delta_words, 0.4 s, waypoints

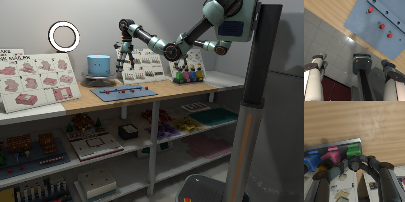R 256 333 1863, -4 100 0, -89 -3 -45, 23, tips 0 -21 145, 12 19 146, -12 20 147. L -136 246 1310, 0 100 0, 45 0 90, 126, tips 0 75 145, 12 -74 147, -12 -74 147. Base. Camera 466, 2 32 95, 100 -6 0

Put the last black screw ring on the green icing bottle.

R down 1 near 2 cw 44 close 15t500526488i500481492m500477491 L right 0 B500500500
